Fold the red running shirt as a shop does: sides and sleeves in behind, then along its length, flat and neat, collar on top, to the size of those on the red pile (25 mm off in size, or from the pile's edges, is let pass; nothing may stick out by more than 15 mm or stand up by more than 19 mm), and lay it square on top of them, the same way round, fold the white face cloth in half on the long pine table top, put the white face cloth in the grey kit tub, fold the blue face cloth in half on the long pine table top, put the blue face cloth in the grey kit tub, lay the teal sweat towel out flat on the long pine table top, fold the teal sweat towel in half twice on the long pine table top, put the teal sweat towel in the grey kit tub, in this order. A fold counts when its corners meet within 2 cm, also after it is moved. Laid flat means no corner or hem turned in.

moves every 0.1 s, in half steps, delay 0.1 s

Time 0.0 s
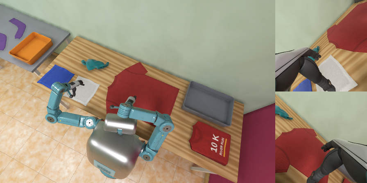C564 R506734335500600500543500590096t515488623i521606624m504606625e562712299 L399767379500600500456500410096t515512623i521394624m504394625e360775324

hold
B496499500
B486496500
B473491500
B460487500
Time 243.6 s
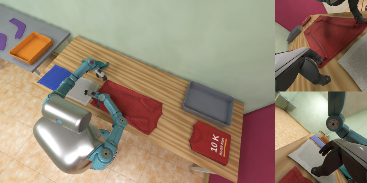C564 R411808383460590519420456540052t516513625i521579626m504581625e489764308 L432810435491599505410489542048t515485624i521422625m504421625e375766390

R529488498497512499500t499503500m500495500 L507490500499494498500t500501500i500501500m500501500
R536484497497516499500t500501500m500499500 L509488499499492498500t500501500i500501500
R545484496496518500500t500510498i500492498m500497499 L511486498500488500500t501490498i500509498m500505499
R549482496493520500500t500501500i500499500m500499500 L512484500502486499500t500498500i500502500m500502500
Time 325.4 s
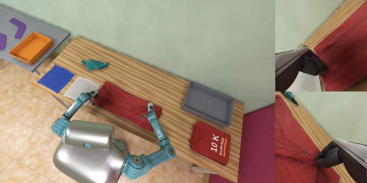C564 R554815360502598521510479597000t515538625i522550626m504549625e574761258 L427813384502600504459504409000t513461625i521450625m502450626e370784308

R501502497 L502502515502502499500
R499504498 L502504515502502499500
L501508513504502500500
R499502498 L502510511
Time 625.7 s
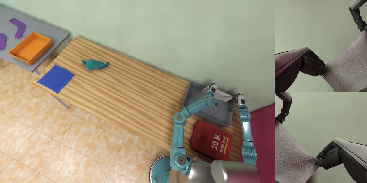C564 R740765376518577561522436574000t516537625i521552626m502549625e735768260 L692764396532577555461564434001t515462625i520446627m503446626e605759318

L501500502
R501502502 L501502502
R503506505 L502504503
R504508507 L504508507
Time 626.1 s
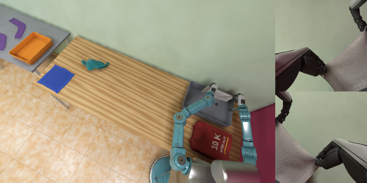C564 R740765376518577561522436574000t516537625i521552626m502549625e735768260 L692765397532577555461564434001t515462625i520446627m503446626e605759318

R505510509502500499500 L506512510502500499500
R506512510 L507514512
R508516514 L508516514
R509516515502500499500 L509518515502500499500
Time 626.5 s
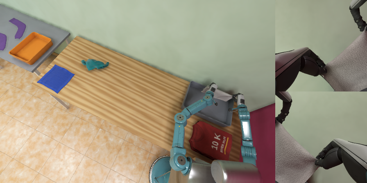C564 R741767377518576562522435573000t516537625i521552626m502549625e734768261 L693767398533576556461565434001t515462625i520446627m503446626e607760317

R512520516 L509520515
R512524516504500500500 L510524517502500499500
R510526517 L510526517503500498500
R510528517503500498500 L510530517
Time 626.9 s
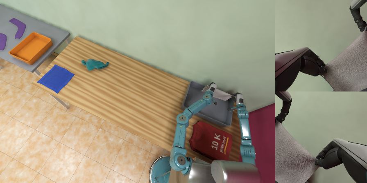C564 R744771381518575563522434572000t516537625i521552626m502549625e732767262 L695771402533576557461565435001t515462625i520446627m503446626e612760316

R508528514 L509532515503500498500
R506532510503500498500 L507530512
R507534508 L504532507
R503534505 L500532504502500499500
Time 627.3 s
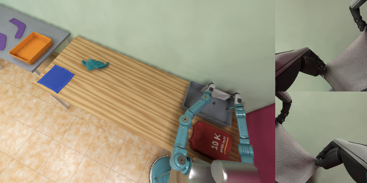C564 R745777384519574565521433571000t516537625i521552626m502549625e729767264 L697777405534574558462567436001t515461625i520446627m503446626e617762314

R501532502 L501534502
R500534500 L500534500500500500500
R500534500498500501500 L500532500
R500532500 L500532500498500501500
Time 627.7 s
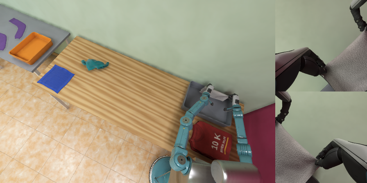C564 R746784385519574565521432571000t516537625i521552626m502549625e726769264 L698784406534574558462568437001t515461625i520446627m503446627e620765312

R499528498497500502500 L499530498495500503500
R499526494494502501500 L498524497495500503500
R497524490492500502500 L497522490493500504500
R493522485490500503500 L493522485491500505500
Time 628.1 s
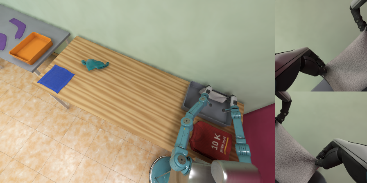C564 R746790384519575563521434572000t516537625i521552626m502549625e725770264 L697790405534575556461566435001t515462625i520446627m503446626e621766311

R491522482490500503500 L491522482491500505500
R489520478492500502500 L491522477491500505500
R491522477491500501500 L491522477491500505500
R491522477489500502500 L491522477491500505500
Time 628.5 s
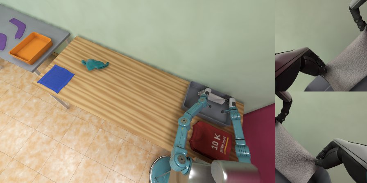C564 R744795380517580558523440576000t516537625i521552626m502549625e728775261 L696796401531580552459560431001t515462625i520446627m503446626e616769312

R491522477489500505500 L489524478491500505500e474508507
R488524477489500505500 L488522477490500506500
R488524477488500503500 L488524477490500506500
R490524476488500503500e513510487 L489524474490500506500
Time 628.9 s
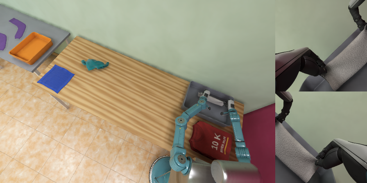C564 R742800376516584552524445580000t516537625i521552626m502549625e730779258 L694800397528584547457555428001t515462625i520446626m503446626e611772313

R489524474489500505500 L489524474490500506500
R489522474489500505500 L488522477489500505500
R488522477490500503500 L488522477490500506500
R489520478490500503500 L488520477490500506500
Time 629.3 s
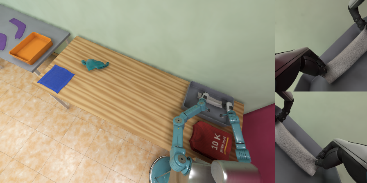C564 R739806369513589544526454585000t516537625i521551626m502549625e733782255 L691806391524589540455547424001t515462626i520446626m503446626e607774314

R489518478490500503500 L491518477491500505500
R492516479489498502500 L492516479491500505500
R491516482491498501500 L492514484493500504500
R493512485494500501500 L493514485493500504500
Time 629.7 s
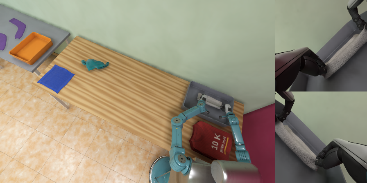C564 R737810365511592538526460588000t516537625i521551626m502549625e734785253 L689810386520592534453540421001t515462626i520446626m503446626e604775314

R494512487495502503500 L493512485493500504500
R494510487494500501500 L494510487495500503500
R495508489494500501500 L494508490497500502500
R497506490 L497506490497500502500
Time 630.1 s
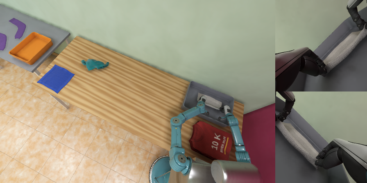C564 R736812362510594534527465590000t516536625i521551626m502549625e734786252 L687812383518594530452535419001t515462626i520446626m503446626e603776314

R499504494497500502500 L499504494497500502500
R500504496 L498504497
R498502497 L498502497498500501500
hold
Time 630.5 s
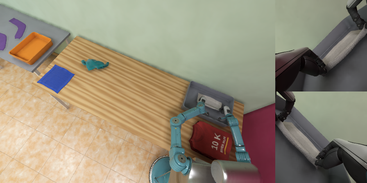C564 R735813360509594532527467590000t516536625i521551626m502549625e735786251 L687813381517594528452533419001t515462626i520446626m503446626e602777314

hold
hold
R499502498498500501500 L499502498498500501500
R498504497496500500500 L499504498
R498506497496500500500 L498506497497500502500
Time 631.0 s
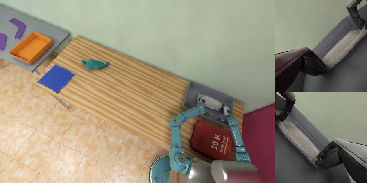C564 R735814360509594531527467591000t516536625i521551626m502549625e735787251 L687814381516595528452532419001t515462626i520446626m503446626e602777314

R497508495494500501500 L499508494495500503500
R499510494494500501500 L498508492493500504500
R499508494494500501500 L498508492495500503500
R499506494 L497508495497500502500
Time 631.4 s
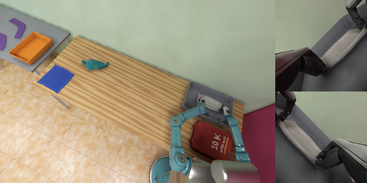C564 R734815358508596527527471592000t516536625i521551626m502549625e734787251 L686815379514596525451528417001t515462626i520446626m503446626e602777314

R498504497497500502500 L498506497497500502500
L499504498
R500502500
hold
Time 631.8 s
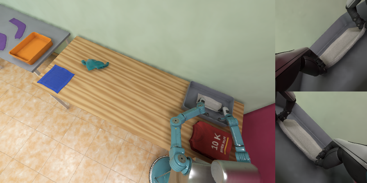C564 R734816357507597525528474592000t516536625i521551626m502549625e734787251 L686816378513597522451526417001t515462626i520446626m503446626e602777313

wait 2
Rt502526489i498483492m502496497 Lt503472488i499518493m501508496
Rt500503498i500505501m501513502 Lt501496498i501496500m500490500
Rt498476500i500532502m499535502 Lt500525500i501475501m500471500
Rt498468500i499536500m501535501 Lt500531500i501462500m501468500
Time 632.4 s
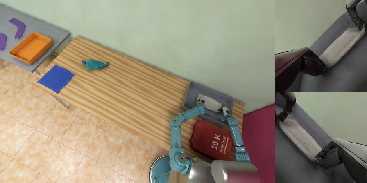C564 R734816357507597525528474593000t517537625i523553626m503552625e734787251 L686817378513597522451526417002t516462626i521446627m504444626e602777313

Rt499466499i498528498 Lt500533499i500471499m501476499
Rt500482499i499516497m502514498 Li500484497m501486498
Rt500493499i499507498 Lm500494499
Li500497499
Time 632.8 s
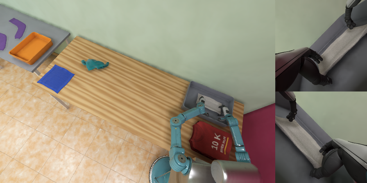C564 R734817357507597525528474593070t515503625i521588626m504587626e734787251 L686817378513597522451526417069t516495625i521411626m504411626e602777313

Ri500501500
Lt499500500
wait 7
R499500498497500499500 L500498500498500501500
R499498498 L499498498497500502500
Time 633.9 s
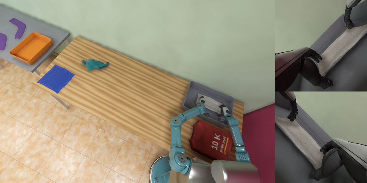C564 R734817357507597525528474593075t515502624i521592625m504592625e734787251 L686817378513597522451526417074t515498624i521408625m504409625e602777313

R499496498497500502500
R499496498497500502500 L499498498497500502500
R499494498494500501500 L499494498495500503500
R500492500 L500490500
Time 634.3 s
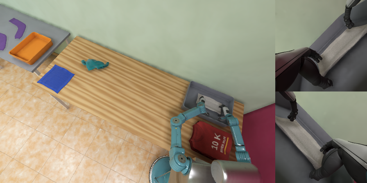C564 R734816357506597522528477593075t515502624i521592625m504592625e734786252 L685816378511597520450523416074t515498624i521408625m504409625e603776314

R500488500 L500488500496500500500
R500482500498500501500 L500482500
R500472500 L500472500
R500464500 L500464500
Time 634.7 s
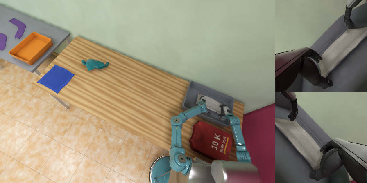C564 R734813357506598520528479594075t515502624i521592625m504592625e734784253 L685813378511598517450520416074t515498624i521408625m504409625e603774314

R500460500 L500460500e496476509
R500458500 L502458499
R500458500 L499460498
R498462497 L498460497502500499500
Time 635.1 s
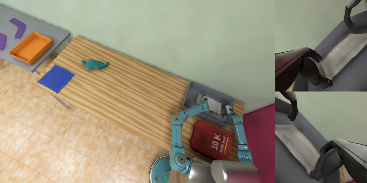C564 R733804357506598520528479594075t515502624i521592625m504592625e735781254 L685804378511598518450521416074t515498624i521408625m504409625e603770316

R498462492502500499500e513486499 L496462493
R494462487 L494462487
R493464481502500499500 L491462482502500499500
R488464477503500501500 L488462477
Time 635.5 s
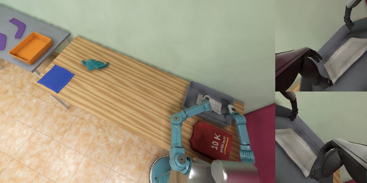C564 R733796355506598521528478594075t515502624i521592625m504592625e738778255 L685796376511598518450522416074t515498624i521408625m504409625e601767317

R488462472 L486462473502500499500
R487464471502500499500 L487464471
R488468472 L488470472
R488474477 L490474476502500499500
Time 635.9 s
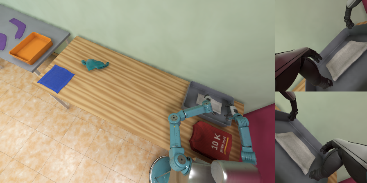C564 R730788349507597523528476593075t515502624i521592625m504592625e740778253 L682789370512597520451523416074t515498624i521408625m504409625e596766318

R490480480 L491478482
R493484485 L492484486
R497490490 L497490490
R497494495500500500500 L499496494
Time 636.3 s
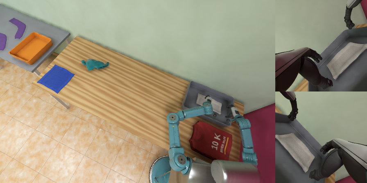C564 R728784345507597523528476593075t515502624i521592625m504592625e742778252 L680784366513597521451524416074t515498624i521408625m504409625e594765318

L499498498
hold
hold
R502502503t500507500i500495500m500494500 L502502503t500494500i500507500m500506500
R502504508502500499500t500512500i500489500m500489500 L504504507t500489500i500512500m500511500
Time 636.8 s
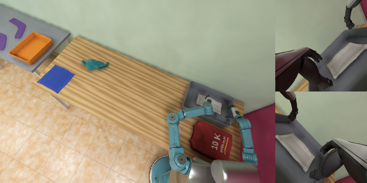C564 R728784345507597523528476593075t515502624i521592625m504592625e742778252 L680784366513597521451524416074t515498624i521408625m504409625e593765318

R503508512t500513500i500488500m500488500 L506508513502500499500t500488500i500513500m500512500
R503514517503500501500t500512500i500488500m500488500 L509512518t500489500i500513500m500512500
R506518525504500500500t500510500i500488500m500488500 L513518525503500498500t500490500i500512500m500512500
R509522530t500509500i500488500m500488500 L518522529t500491500i500512500m500512500
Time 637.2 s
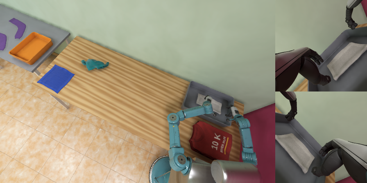C564 R729785347507597524528475593048t515515624i521579625m505579625e741778252 L681785368513597521451525416048t515486624i521423625m504422625e595765318

R510526536503500498500t500509500i500488500m500488500 L519526535503500498500t500491500i500511500m500512500e520502497
R512528539506500499500t500509500i500494500m500495500 L519530540505500497500t500490500i500505500m500505500e521502496
R511530538506500499500t500505500i500495500m500495500 L519532540508500498500t500494500m500502500
R512532535506500499500t500505498i500494498m500497499 L519532535507500496500t501494498i499505499m500503499
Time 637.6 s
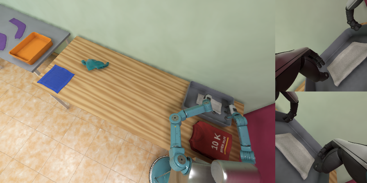C564 R731790353508596526528473592025t515525624i521566626m505565625e738779254 L684790375514596523451527417026t515476625i521435625m504435626e599766318

R512532535508500498500t500501500i500498500m500498500 L518532534505500497500t500499500i500502500m500503500
R511534533t500503499i500498499 L515534533505500497500t500497499i500502499m500501499
R512534528506500499500t501511497i500493498m500496499 L513534529505500497500t501488497i500506498m500503499
R512532528506500499500t500501500i500501500m499500500 L514534527505500497500t500501500i500499500m499500500
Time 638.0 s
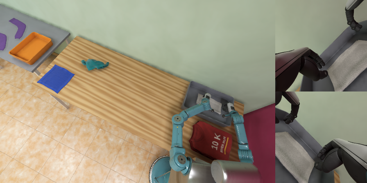C564 R733797361509595530527468591017t516530624i521561625m505562625e735779256 L688797382516595527452531418017t515470624i521439625m504438625e605768316

R514536527t500504499i500498499m500498499 L516534526505500497500t500496499i500502500m500502500
R514536527503500498500t499495502i500504502m500502501 L514536527t499505502i500496502m500499501
R512536523505500497500t500501500i500500501m500499500 L512538523503500498500t500498500i500501500m500501500
R510534520t500506498i500496499m500497499 L509536518503500498500t500503501i500498500m500499500
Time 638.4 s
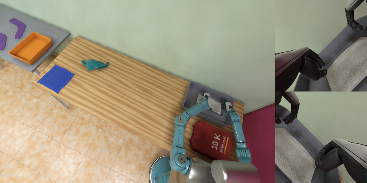C564 R736805368510594533527465590010t516535623i521559624m504561625e731779258 L692805389518594530452535419011t516466623i521440625m504439625e611770314

R505530511503500501500t500498501i500502500m500501500 L506532510t500502501i500499500m500499500
R503526505503500501500 L503526505502500499500i500498501
R501524502i500504501 L501524502
R500522500 L499522503
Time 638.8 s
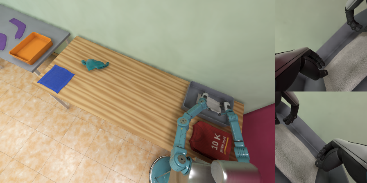C564 R737812371510593536527463589012t515534624i521561625m504561625e728779259 L693812392519593531453537420015t515468624i521438625m504438625e616771312

R500518500 L498518501
R502516499 L502512499
R500510500 L502510499
R500506500 L500508500
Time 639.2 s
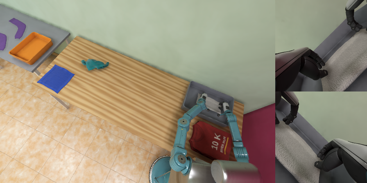C564 R738815371510593536527463589015t515532624i521562625m504562625e727780259 L693815392519593532453537420016t515469625i521438626m504438625e617772311

R500504500
L500502500
R501500502 L501500502
R502500503 L502500503
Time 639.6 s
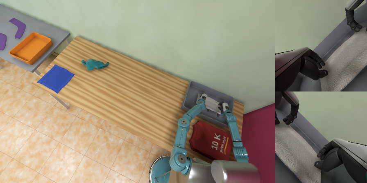C564 R738817371510593536527463589015t515532624i521562625m504562625e727780259 L693817392519593532453537420015t515468625i521438626m504438625e617773310

R504500507 L502500508
R505500509 L503500510
R503500510 L505500509
R503500510 L505500509
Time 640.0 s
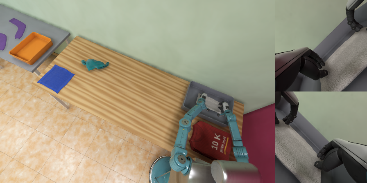C564 R738817372510593536527463589015t515532624i521562625m504562625e726778261 L694817393519593532453537420015t515468625i521438626m504438625e620771310

R504500507 L505500509
R503500505
hold
L499500503t500500499
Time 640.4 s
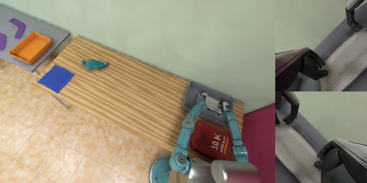C564 R739817373510593536527463589015t515532624i521562625m504562625e724776262 L695817395519593532453537420015t515468625i521438626m504438625e625769308

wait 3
Lt500501501
Lt500500501
L502500499
hold
hold
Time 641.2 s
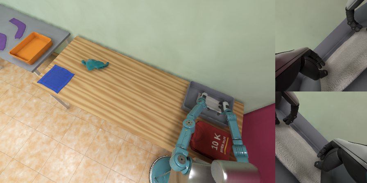C564 R739817374510593536527463589015t515532624i521562625m504562625e724776262 L695817395519593532453537420015t515468624i521438626m504438625e626768308

hold
R500498500t500494500i500506500m500506500 Lt500506500i500495500m500495500
Rt500488500i500511500m500511500 L500498500t500513500i500489500m500489501
R502494499t500484500i500516500m500515500 L498494501t500521499i500485500m500486500
R503490498t500482500i500517500m500516500 L497490502t500526498i500483500m500485500
R503486498t500478499i500517500m500517500 L494486501t500529497i500483500m500483500
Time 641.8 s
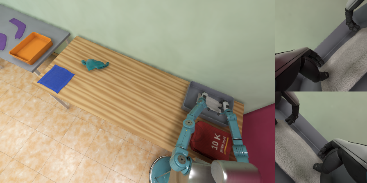C564 R739816374510593536527463589036t515522624i521573625m504573625e724776262 L695816395519593532453537420036t515479624i521428626m504428626e625768308

R503482498t500483499i500513500m500514500 L493482500t500526497i500486500m500485500
R503476498t500491500i500508500 L492478495t500518497
R505470497t500498500 L491470494t500505499
R506466494 L492466491t500491503
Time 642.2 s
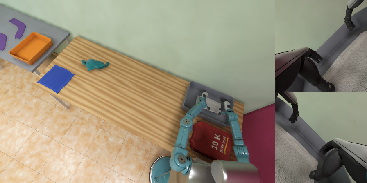C564 R740812373510593536527463589074t515501624i521591625m504591625e726776262 L693812395519593532453537420086t515510621i521409626m504410625e620769310

R503464493497500499500 L493464488498500501500t499489503
R496460486494500501500e522490494 L491460482497500502500t500489502e470486516
R491454477494500501500 L490454476495500503500
R486452469494500501500 L486452469493500504500
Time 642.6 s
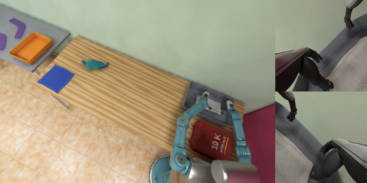C564 R740806372511593535527464589075t515501624i521592625m504592625e730774261 L692806393519593531453536420079t515503624i521409626m504409625e613768314

R483454464492500502500 L485452464493500504500
R483456461492500502500 L484456463493500504500
R482460462493500504500 L484460463493500504500
R483468464495500503500 L484466465495500503500
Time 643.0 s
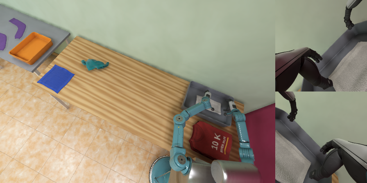C564 R737794364509595530527469591075t515501624i521592625m504592625e735775257 L689795385516595527452531418074t515498624i521409626m504409625e606766316

R484472465494500501500 L485470467495500503500
R485474467494500501500 L486474466495500503500
R485474467494500501500 L486476466495500503500
R484478465494500501500 L485480467495500503500
